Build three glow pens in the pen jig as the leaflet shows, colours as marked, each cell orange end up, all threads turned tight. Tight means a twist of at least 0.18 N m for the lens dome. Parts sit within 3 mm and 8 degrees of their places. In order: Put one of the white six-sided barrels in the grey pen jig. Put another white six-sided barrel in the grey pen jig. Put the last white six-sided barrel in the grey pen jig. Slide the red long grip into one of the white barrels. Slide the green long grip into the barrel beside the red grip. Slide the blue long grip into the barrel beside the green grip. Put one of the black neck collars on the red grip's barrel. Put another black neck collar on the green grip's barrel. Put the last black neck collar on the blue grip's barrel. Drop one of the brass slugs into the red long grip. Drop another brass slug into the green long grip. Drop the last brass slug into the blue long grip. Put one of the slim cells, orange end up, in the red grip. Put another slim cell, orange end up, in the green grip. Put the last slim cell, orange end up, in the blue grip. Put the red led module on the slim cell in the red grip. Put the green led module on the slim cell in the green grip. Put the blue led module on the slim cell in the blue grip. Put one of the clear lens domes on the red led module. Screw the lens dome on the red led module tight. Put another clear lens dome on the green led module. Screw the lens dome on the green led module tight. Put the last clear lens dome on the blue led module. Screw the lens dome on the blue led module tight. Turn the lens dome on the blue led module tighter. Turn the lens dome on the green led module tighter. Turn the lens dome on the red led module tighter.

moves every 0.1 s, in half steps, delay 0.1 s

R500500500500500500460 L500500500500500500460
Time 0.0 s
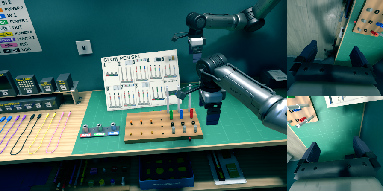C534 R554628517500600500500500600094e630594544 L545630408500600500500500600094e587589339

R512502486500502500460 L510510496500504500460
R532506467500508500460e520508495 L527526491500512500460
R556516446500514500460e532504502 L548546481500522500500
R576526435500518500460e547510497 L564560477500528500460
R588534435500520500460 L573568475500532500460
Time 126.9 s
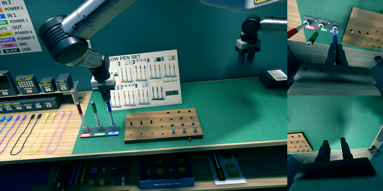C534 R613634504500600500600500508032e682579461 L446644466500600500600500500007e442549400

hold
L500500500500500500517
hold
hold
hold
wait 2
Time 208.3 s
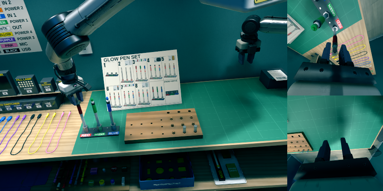C534 R613634504500600500600500508032e682579461 L410644465500600500431500427026e442549408

L500500500500408500500
L497500500500408500500
L500500500500410500500
L501500499500420500500
L500500500500436500500
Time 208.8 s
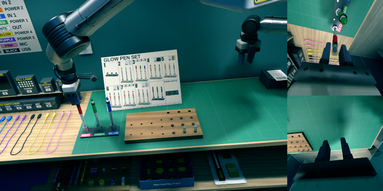C534 R613634504500600500600500508032e682579461 L410644465500600500504500400026e442550408

L500500500500464500500
hold
L500500500499498499500
hold
L500500500500500500500
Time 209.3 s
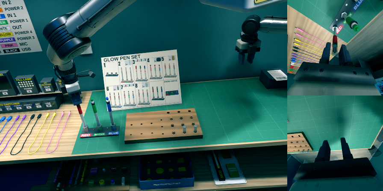C534 R613634504500600500600500508032e682579461 L411644465500600500541500409026e442550407

hold
hold
L500500500500500500486
hold
hold
hold
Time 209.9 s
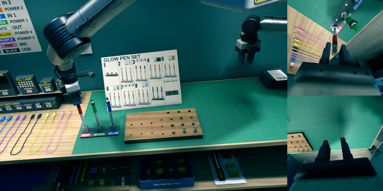C534 R613634504500600500600500508032e682579461 L410644465500600500541500409026e442550407

hold
hold
L500500500500504500500
L500500500500524500496
L500500500500548500500
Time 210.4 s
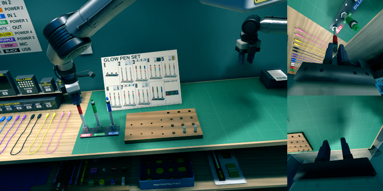C534 R613634504500600500600500508032e682579461 L410644465500600500539500408016e442550407

L500500500500570500500
L500500500500584500500
L500500500500590500500
L500500500500590500500
L500500500500592500500
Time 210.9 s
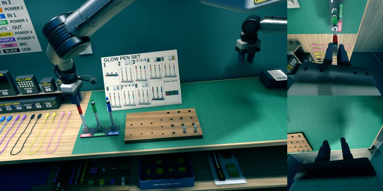C534 R613634504500600500600500508032e682579461 L410644465500600500481500402016e442550408

L500500500500590500500
L500500500500578500500e494492506
L500500500500562500500
L500500500500538500500
hold
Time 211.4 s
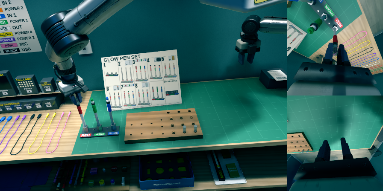C534 R613634504500600500600500508032e682579461 L410644466500600500419500442016e441548409

hold
hold
L501500499500500500517
hold
hold
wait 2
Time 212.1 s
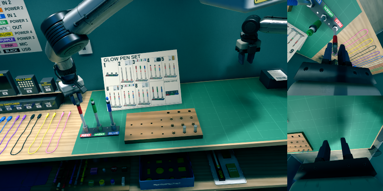C534 R613634504500600500600500508032e682579461 L410644465500600500417500444020e441548408

hold
L499500501500486500500
L499500501500460500500
L500500500500434500500
L501500499500416500500
